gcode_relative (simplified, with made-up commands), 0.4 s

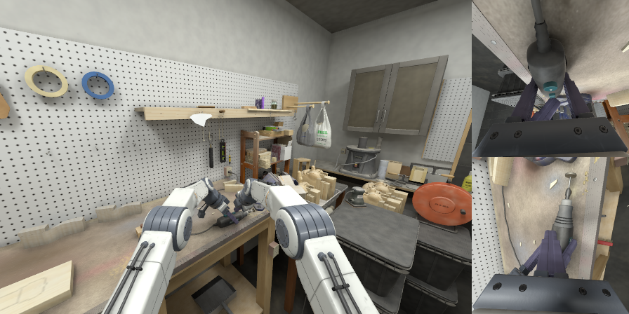R 976 54 60, 60 31 -74, -58 -46 -67, 0. L 964 71 19, 38 -44 -81, 78 63 2, 43. Camera 253 6 506, 97 7 -25, 7 -100 0

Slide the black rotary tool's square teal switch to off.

T1 G91 G1 X9.0 Y-9.7 Z19.3
T2 G91 G1 X-0.1 Y0.4 Z0.0 A0.0 B0.0 C0.0 S33.3
